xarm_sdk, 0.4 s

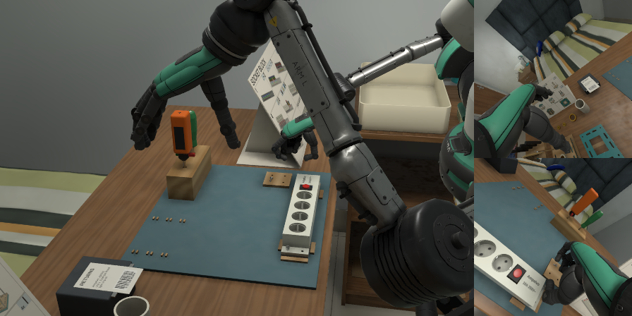R 422 -346 101, 0 0 -100, 99 11 0, 25, tips 17 20 107, 16 77 108, 6 44 74, -10 40 66, -21 39 60. L 496 299 462, 1 -1 -100, -100 0 -1, 96, tips 15 12 123, 21 -106 124, 4 -106 125, -13 -107 122, -28 -104 102. Base. Camera 287 948 775, 20 -87 -45, -98 -20 -3
right.set_servo_cartesian([421.7, -345.5, 100.9, -179.8, 0.2, 96.3])
right.set_gripper_position(221)
right.move_thumb(16.6, 20.3, 107.0)
right.move_index(16.1, 77.0, 108.5)
right.move_middle(6.2, 43.6, 74.5)
right.move_ring(-9.5, 40.3, 66.2)
right.move_little(-21.2, 39.3, 59.6)
left.set_servo_cartesian([496.2, 298.9, 462.1, -179.7, -0.3, -90.0])
left.set_gripper_position(850)
left.move_thumb(15.1, 12.0, 123.1)
left.move_index(21.1, -105.7, 124.2)
left.move_middle(4.0, -106.2, 125.3)
left.move_ring(-12.5, -106.9, 121.6)
left.move_little(-28.1, -104.4, 102.2)
base.move(0.0, 0.0, 0.0)

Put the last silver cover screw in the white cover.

right.set_servo_cartesian([467.1, -365.4, 73.8, -180.1, -0.1, 105.4])
right.set_gripper_position(173)
right.move_thumb(16.2, 21.4, 106.0)
right.move_index(16.8, 69.4, 107.4)
right.move_middle(6.2, 43.6, 73.5)
right.move_ring(-9.6, 40.5, 65.6)
right.move_little(-21.0, 39.4, 59.6)
left.set_servo_cartesian([496.3, 299.0, 462.1, -179.7, -0.3, -90.0])
base.move(0.0, 0.1, 0.0)
